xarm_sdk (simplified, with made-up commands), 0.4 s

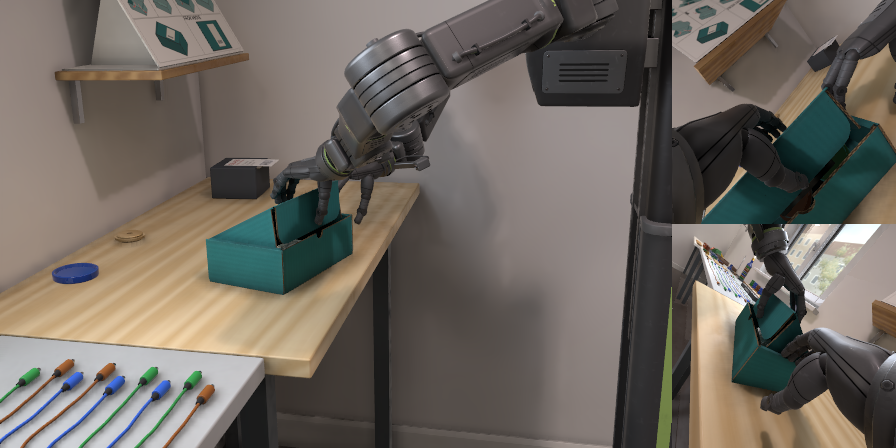R 442 -20 847, 24 41 -88, 59 66 47, 61, tips 12 3 105, 17 76 105, 3 77 105, -11 76 102, -23 78 91. L 484 94 885, 29 -16 -94, -82 46 -34, 64, tips 13 -1 104, 18 -77 105, 3 -76 105, -11 -76 102, -23 -77 91. Base. Camera 110 1321 1221, 24 -93 -28, -97 -24 -3
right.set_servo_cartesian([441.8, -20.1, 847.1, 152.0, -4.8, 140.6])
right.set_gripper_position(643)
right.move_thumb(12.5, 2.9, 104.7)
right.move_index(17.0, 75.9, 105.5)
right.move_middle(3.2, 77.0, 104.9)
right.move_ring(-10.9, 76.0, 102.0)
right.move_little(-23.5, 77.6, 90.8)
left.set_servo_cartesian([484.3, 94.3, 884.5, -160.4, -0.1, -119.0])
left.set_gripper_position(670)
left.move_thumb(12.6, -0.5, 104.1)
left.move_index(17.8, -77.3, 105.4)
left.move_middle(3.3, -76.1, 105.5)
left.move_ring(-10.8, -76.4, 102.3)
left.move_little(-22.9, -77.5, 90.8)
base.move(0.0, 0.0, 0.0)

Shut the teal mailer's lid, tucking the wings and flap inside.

right.set_servo_cartesian([442.2, -19.0, 841.4, 153.1, -5.1, 140.6])
right.set_gripper_position(626)
right.move_thumb(12.6, 3.0, 104.7)
right.move_index(18.0, 75.9, 105.4)
right.move_middle(3.2, 73.0, 106.5)
right.move_ring(-10.9, 76.2, 102.0)
right.move_little(-23.5, 77.6, 91.1)
left.set_servo_cartesian([484.6, 95.1, 880.2, -161.4, 0.1, -119.0])
left.set_gripper_position(518)
left.move_thumb(12.7, -5.9, 105.1)
left.move_index(17.8, -74.7, 105.3)
left.move_middle(3.3, -75.4, 105.6)
left.move_ring(-10.8, -76.0, 102.3)
left.move_little(-22.9, -77.5, 91.0)
base.move(0.1, 0.1, 0.0)
